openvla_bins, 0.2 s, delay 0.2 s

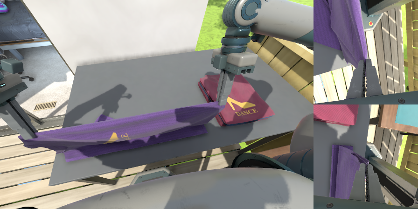R 230 -13 445, 8 84 53, 17 51 -84, 3. L -381 87 374, 8 85 53, 19 51 -84, 4. Base. Head -12 55. Camera 1396, 0 -57 -82

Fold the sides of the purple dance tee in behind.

128 128 128 128 128 128 10 128 128 128 128 128 128 12 128 128 128 128 128
